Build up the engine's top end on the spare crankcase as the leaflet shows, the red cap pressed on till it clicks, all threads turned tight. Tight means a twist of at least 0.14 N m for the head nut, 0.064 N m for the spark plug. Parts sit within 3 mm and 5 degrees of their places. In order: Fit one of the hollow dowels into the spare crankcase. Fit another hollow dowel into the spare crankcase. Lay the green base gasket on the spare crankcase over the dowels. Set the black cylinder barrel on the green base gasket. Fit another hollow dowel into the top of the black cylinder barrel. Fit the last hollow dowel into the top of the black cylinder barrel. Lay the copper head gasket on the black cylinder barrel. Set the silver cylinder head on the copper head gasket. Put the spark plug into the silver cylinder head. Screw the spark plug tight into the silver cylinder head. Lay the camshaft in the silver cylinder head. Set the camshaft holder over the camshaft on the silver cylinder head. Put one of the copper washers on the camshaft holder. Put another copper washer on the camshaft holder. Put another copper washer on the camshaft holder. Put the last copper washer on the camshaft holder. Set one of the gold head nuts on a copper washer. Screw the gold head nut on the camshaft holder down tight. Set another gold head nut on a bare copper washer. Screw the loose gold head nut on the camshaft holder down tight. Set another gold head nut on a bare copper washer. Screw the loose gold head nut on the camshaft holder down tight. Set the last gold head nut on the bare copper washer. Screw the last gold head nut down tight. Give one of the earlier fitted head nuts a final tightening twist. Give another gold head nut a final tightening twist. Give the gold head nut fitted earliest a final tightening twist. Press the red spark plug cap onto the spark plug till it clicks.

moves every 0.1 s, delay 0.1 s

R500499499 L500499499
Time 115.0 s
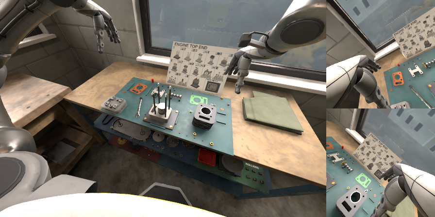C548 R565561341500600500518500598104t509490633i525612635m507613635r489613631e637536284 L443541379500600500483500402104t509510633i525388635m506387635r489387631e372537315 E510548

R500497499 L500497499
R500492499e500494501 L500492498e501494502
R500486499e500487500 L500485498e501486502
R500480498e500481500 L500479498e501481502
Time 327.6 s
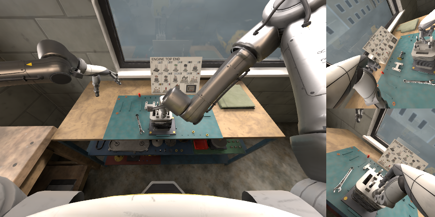C550 R499618342494600498472500596012t515531634i517570635m507547580r490543571e581514329 L428594364500600500442500419104t508513632i525385634m507385634r489384630e354530278 E500550

R502499500500457501500t500502500i499499500e533500489
R502499499500472501500t501506500i500496500
R502498499i500495500
Rt501505500i501495500
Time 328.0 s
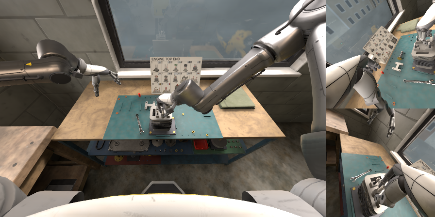C550 R499618342496600496430500572008t516534635i516568635m507547580r490543571e589513326 L428593364500600500442500419104t508513632i525385634m507385634r489384630e353530278 E500550

R501499499499500501500i500495500
Rt500500499i500495500
Rt501506498i501495498
Rt501515495i502488495m500500497r499501498
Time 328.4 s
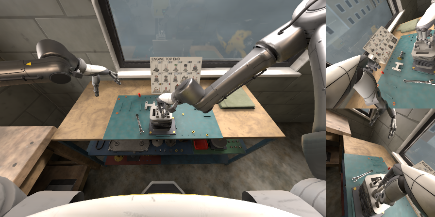C550 R499618342495600495430500572005t516535635i517565636m507547580r490543571e590513326 L428593364500600500442500419104t508513632i525385634m507385634r489384630e354530278 E500550

Rt502523492i503481491r500500497
Rt502524492i503479492m500500497r500500497
R501499499500502500500t502523492i504480492m500500497r500500497
R501499499500510500500t502522492m500500497r500500497
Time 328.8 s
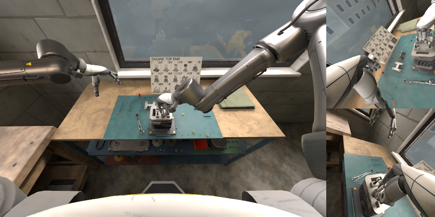C550 R499618342495600495431500572002t516537634i517564635m507548577r489543568e590513326 L428593364500600500442500419104t508513632i525385634m507385634r489384630e354530278 E500550

R501499499500518500500t502522492m500500497r500500497
R500499498500523500500t502522492m500500497r500501497e486502506
R500499498501524500500t502522492m500500497r500501497
R500499498501524500500t502522491m500500497r500501497e479500507
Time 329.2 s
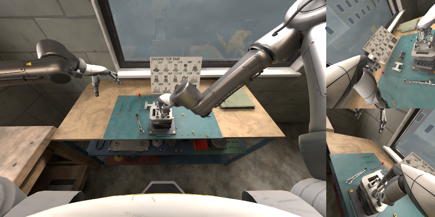C550 R499618342493600497456500590002t516537634i520563635m507548573r489544564e585515328 L427593364500600500442500419104t508513632i525385634m507385634r489384630e354530278 E500550

R500499498500524500500t503523492m500500497r500501497
R500499498500524500500t503523491m500500497
R500499498501524499500t503523491m500500497r500501499e472499506
R500499498501524499500t503523491m500501498r500502499
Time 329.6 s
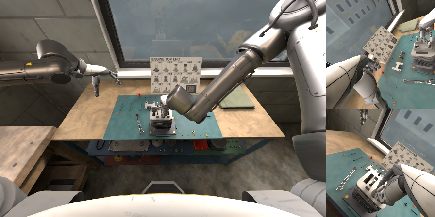C550 R500618342493600499488500599003t516537634i520563635m507548569r489545561e576515330 L427594364500600500442500419104t508513632i525385634m507385634r489384630e353530278 E500550

R498499497500523500500
R497499498500515500500
Rt503517494i501485494
Rt501506498i500495498
